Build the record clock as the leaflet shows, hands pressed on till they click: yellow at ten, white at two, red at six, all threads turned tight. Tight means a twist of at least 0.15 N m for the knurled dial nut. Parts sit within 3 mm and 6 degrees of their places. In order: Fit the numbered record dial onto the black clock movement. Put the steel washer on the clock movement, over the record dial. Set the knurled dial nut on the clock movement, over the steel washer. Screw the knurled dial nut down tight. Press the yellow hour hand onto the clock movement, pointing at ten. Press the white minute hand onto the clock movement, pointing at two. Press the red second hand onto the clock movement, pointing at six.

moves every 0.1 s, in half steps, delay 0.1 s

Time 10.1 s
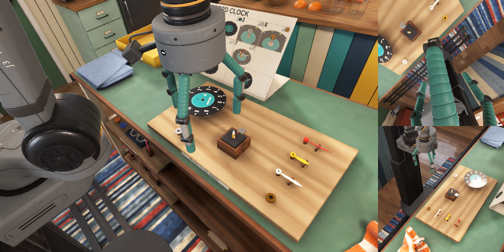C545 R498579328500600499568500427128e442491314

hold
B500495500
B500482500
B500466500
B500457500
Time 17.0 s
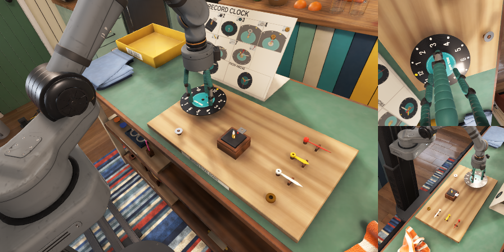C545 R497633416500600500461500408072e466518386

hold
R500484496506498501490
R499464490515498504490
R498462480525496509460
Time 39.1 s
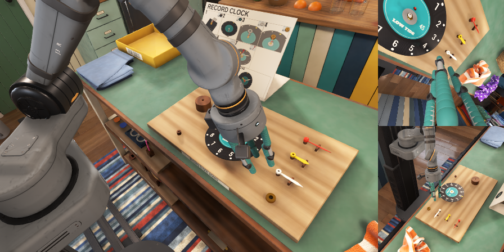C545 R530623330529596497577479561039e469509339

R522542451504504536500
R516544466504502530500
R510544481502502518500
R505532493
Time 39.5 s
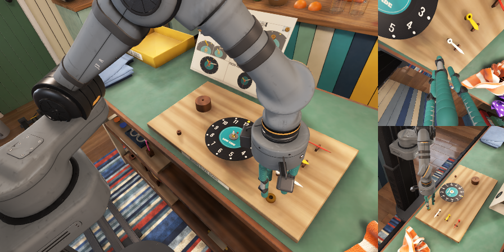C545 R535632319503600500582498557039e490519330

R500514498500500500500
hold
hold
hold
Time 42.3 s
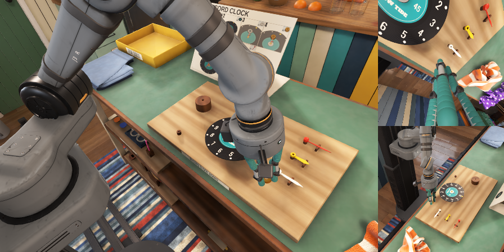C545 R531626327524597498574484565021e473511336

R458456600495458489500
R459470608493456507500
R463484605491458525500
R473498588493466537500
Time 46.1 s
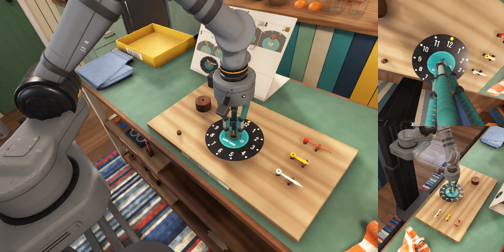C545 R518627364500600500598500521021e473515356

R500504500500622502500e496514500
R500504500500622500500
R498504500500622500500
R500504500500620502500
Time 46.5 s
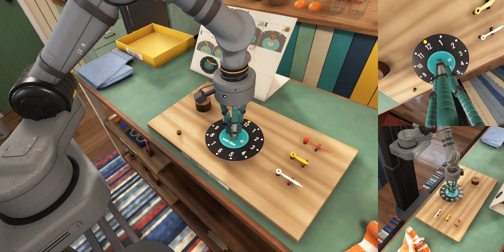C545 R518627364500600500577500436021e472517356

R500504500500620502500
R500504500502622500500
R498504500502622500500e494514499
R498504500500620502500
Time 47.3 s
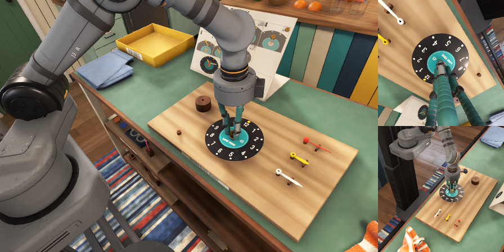C545 R518627364500600500421500439021e470520356

R500504502500620502500e496512500
R498504502500620500500
R498504502500622500500
R498504500502622500500
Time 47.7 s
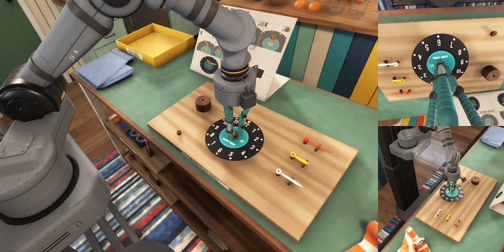C545 R518627364500600500403500524021e469521356

R500504500500620500500
R500504502500620500500
R500504502500614500500e496512497
R500504502502572500500
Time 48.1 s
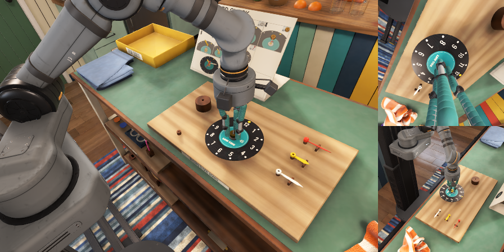C545 R518627363500600500458500591021e468522356

hold
R500502502500504500500
hold
hold
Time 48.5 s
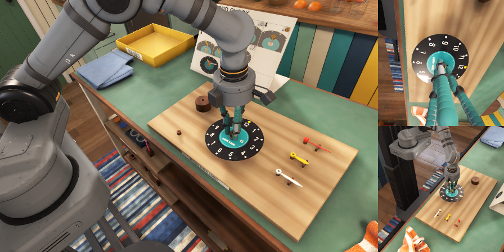C545 R518627363500600500489500599021e468523356

R500502502500450500510
R500502502500400500509
R500502500500382500500
R500500498500382500500
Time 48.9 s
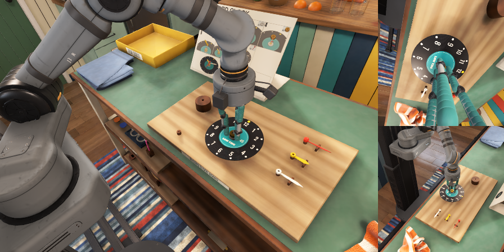C545 R518628364500600500454500589030e468523356

R500500498500382500500e500496500
R500500500500380500500
R500500500500380500500
R500500500502380500500
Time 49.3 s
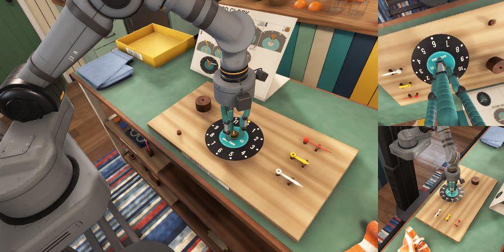C545 R518628364500600499402500520031e469521356

R500500500502380500500
R500500500500380500500e500496500
R500498500500382498500
R500500500500382500500
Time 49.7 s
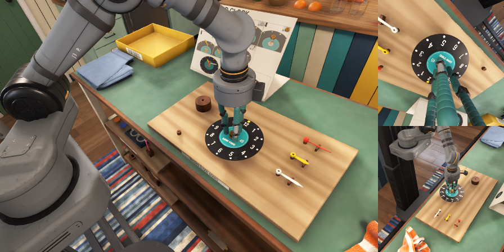C545 R518628364500600500424500435031e470520356

R500500500500380500500
R500500500500380500500
R500500500500380500500
R500500500500382500500e502498500
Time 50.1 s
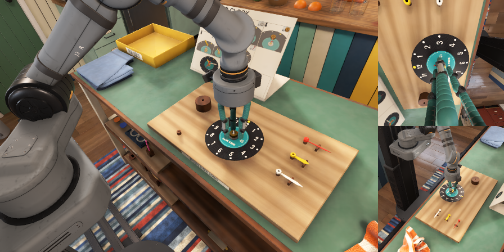C545 R518628364500600500503500400031e471518356

R500500500500382500500
R500500500500380500500
R502500500500380500500
R500500500500380500500
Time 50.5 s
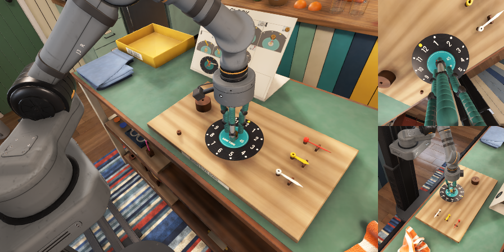C545 R518627364500600500580500440031e472517356

R500500500500380500500
R500500500500380498500
R500500500500382498500e500498500
R500500500500382500500
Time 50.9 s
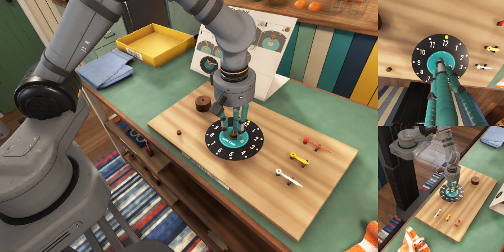C545 R518628364500600500597500525031e474515356

R500500498500380500500
R500500498500388500500
R500500500500430500500
hold
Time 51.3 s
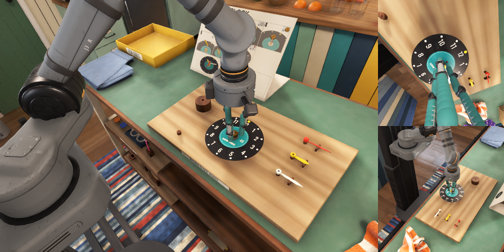C545 R518627364500600500543500590031e475514356

hold
hold
R500500500500550500469
R500500500500600500500
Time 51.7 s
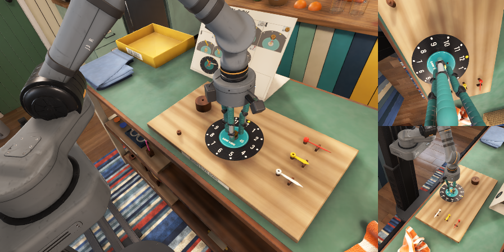C545 R518627364500600500533500594031e475514356

R500500500500618500500e490508501
R500500500500620500500
R500500500500620500500
R500500500500620502500
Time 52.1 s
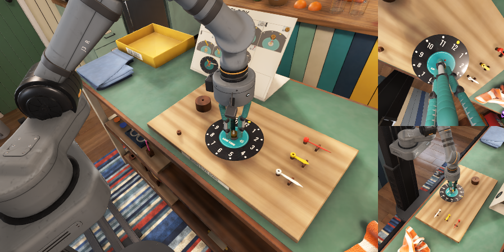C545 R518628364500600500591500541022e473515356

R500500500500620502500
R500500498500620500500e494514501
R500500500500620500500
R498500500500620500500
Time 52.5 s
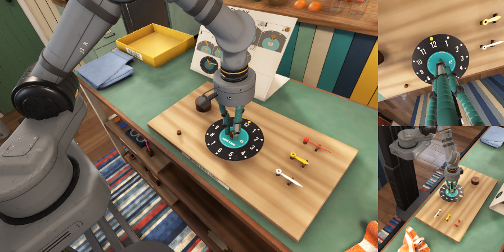C545 R518628364500600500589500454021e472517356

R500500500500618500500
R500500500500618502500
R500500500502620500500
R500500500502620500500e490512497
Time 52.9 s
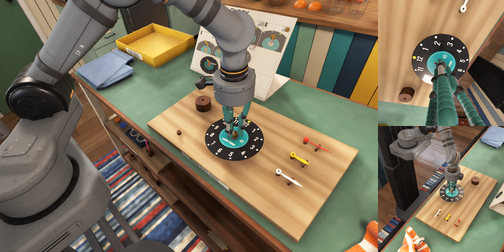C545 R518628364500600499520500402021e471518356

R498500500500620500500
R498500500500620500500
R500500500500618500500
R500500500500618502500
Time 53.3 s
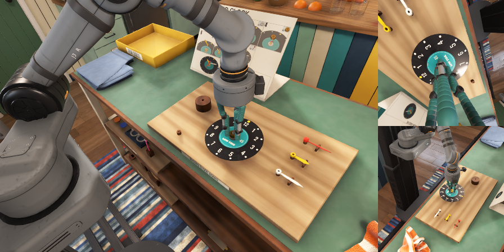C545 R518628364500600500436500424021e470520356

R500500502502620500500
R500500502500620500500
R500500502500620500500
R500500502500620500500
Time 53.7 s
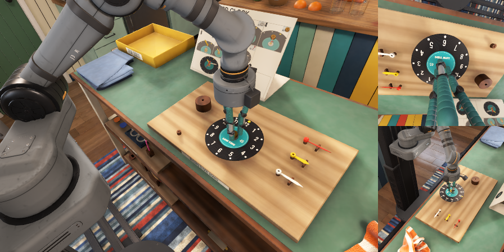C545 R518628364500600500400500503021e469521356

R500500500500620500500
R500500500500618500500
R500500500500618500500
R500500500500612500500
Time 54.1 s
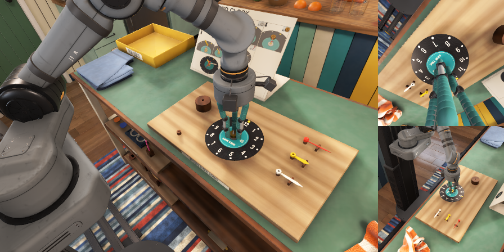C545 R518628364500600500440500580021e469522356

R500500500500570500500
R500500500500524500500
R500500500500504500500
hold
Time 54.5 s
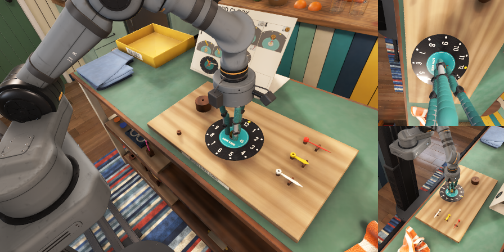C545 R518628364500600500489500599021e468522356

R500500500500492500510
R500500500500450500509
R500500500500406500500
R500500500500384500500
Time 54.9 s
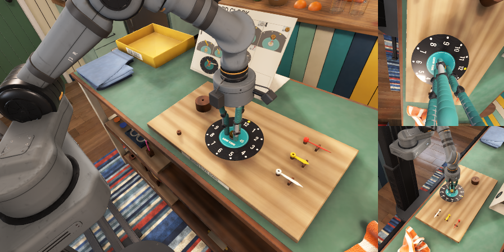C545 R518628364500600500474500596028e469522356

R500498500500380500500
R500500500502380500500e494506499
R500500500502382500500
R498500500500382498500
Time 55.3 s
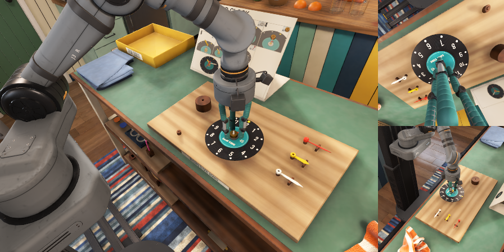C545 R518628364500600500409500541031e469521356

R502500500500380498500
R502502500500380500500
R500500500500380500500
R500498500500380500500e500494500
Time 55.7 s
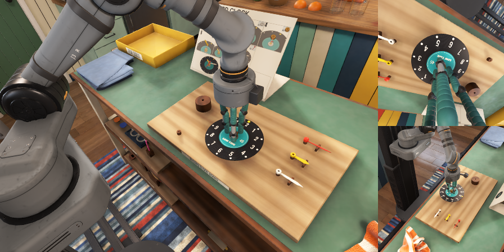C545 R518628364500600500411500454030e470520356

R500500500500382500500
R500500500500382500500
R500500500500380500500
R500500500500380500500
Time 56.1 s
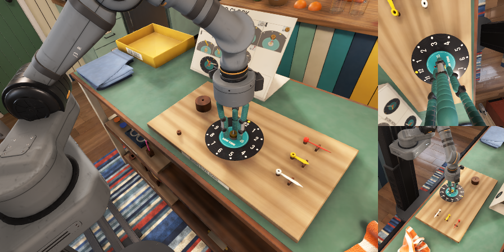C545 R518628364500600500480500402030e471519356

R500500498500380500500e504500500
R500500500500382500500
R500500500500382500500
R500500500500380500500
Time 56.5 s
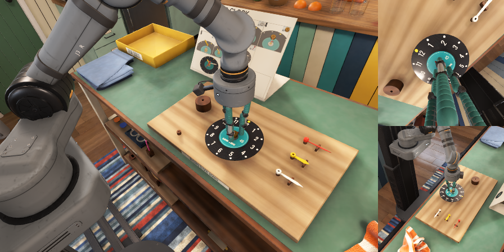C545 R518628364500600500564500424030e472518356

R500500500500380500500
R500500500500382500500
R500500500500380500500
R500500500500380500500e502498500
